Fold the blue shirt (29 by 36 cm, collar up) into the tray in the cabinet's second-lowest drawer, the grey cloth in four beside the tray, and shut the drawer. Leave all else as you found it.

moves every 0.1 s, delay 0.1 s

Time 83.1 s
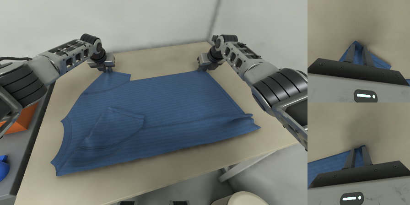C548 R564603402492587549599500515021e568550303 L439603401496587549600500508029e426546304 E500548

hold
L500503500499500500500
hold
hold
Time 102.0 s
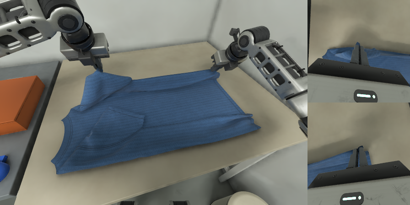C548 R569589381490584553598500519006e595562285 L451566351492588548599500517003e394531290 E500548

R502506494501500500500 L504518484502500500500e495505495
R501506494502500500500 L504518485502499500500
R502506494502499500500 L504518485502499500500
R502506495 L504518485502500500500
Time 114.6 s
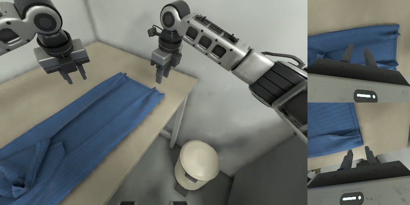C548 R506581354489599508561500579037e565546304 L434571341483595526584500554034e388534283 E500548

R485500501500497500500 L499500499 B499500485
R485500501500497500500 L498500499 B500500486
R486500500501497500500 L498500499 B500500487
R486500500500497501500e491495502 L499500499 B499500488
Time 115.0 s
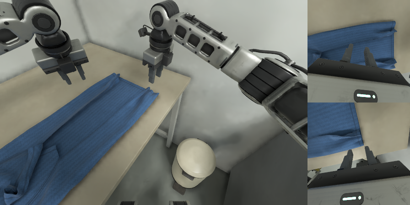C548 R500581355489599507557500582037e559545305 L433571341483595526584500554034e387534283 E500548

R488500500500497501500 L499500499500499500500 B499500489
R489499500500498500500 L498499499 B500500490
R489500500500498500500 L497500499 B500500491
R490501500500498500500 B500500492
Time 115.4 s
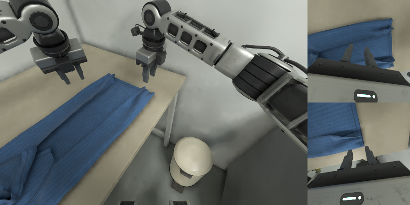C548 R494580355488599507554500584037e555543306 L433570340483595526583500555034e387534283 E500548

R492500500500498500500 L498500499 B499500493
R493500500500498500500 L497500499500499500500 B499500494
R493500499 L497500498e496496496 B500500496
R494500500500499500500 L498500498 B500500497
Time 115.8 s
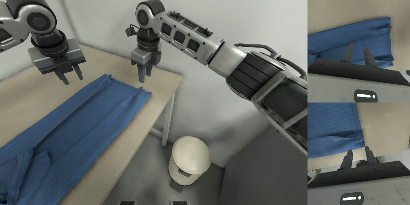C548 R490580354488599507551501586037e551542306 L432570340483595526583500556034e386534282 E500548

R496500500500499500500 L498500499
R497499500 L498500499500499500500
R497499500 L498500499
R498500500
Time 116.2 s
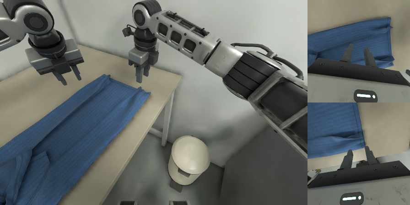C548 R489580354488599507550500587037e549542306 L431570339483595526583500556034e385533281 E500548

L499500499
hold
L500500500
R500500500500499500500
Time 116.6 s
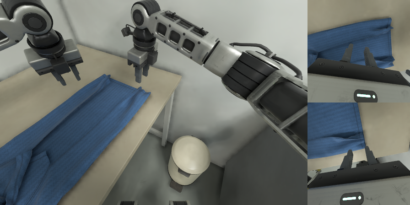C548 R488580354488599507550500587037e549542306 L430570339482595526582500557034e385533280 E500548

hold
hold
R500502500 L501503507501498501500
R501505500 L501507515501495501500
